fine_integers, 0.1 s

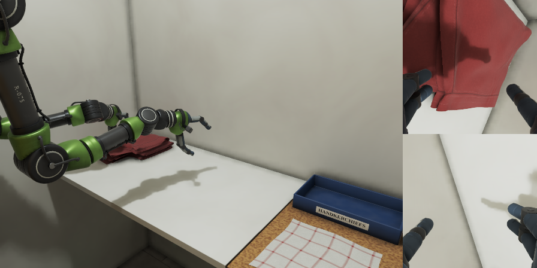R 672 -288 162, 67 -20 -71, -68 21 -70, 100, tips 0 -59 146, 12 58 146, -12 58 147. L 626 107 115, 54 17 -83, 79 24 56, 100, tips 0 59 146, 12 -59 147, -12 -58 147. Base. Camera -179 -1003 588, 73 60 -34, 63 -77 -1
67158,-28831,16176,-15133,20478,-8368,9952,0,-5864,14565,1152,5809,14643,-1151,5787,14700,62581,10659,11528,16129,21767,6724,10004,0,5878,14584,1152,-5861,14685,-1151,-5810,14680,0,0,0

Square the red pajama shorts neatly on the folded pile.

67155,-28827,16172,-15135,20478,-8372,10007,0,-5893,14561,1151,5834,14701,-1151,5825,14695,61559,11656,12979,16268,21756,6609,9988,0,5906,14580,1151,-5819,14686,-1152,-5846,14696,6,3,3
